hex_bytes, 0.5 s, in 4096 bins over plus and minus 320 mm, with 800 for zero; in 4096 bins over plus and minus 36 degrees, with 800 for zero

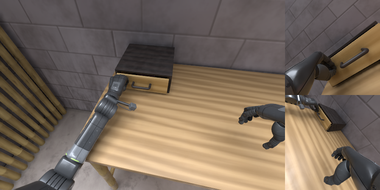R 342 394 212, 0 100 0, -29 0 96, 73, tips 15 3 124, 21 90 125, 4 91 125, -12 91 122, -27 91 109. L -93 485 548, 15 66 74, -13 75 -64, 0, tips 15 -43 123, 21 -53 125, 4 -49 125, -12 -51 122, -28 -53 109. Base. Head 11 43. Camera 556, -1 73 69, 100 1 0

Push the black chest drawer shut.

8008008008008008003E28008008008008008008008008008008008008008008007FC7D4832800800800FFC8027F97FF800800800800800800800800800800800800800800800800800
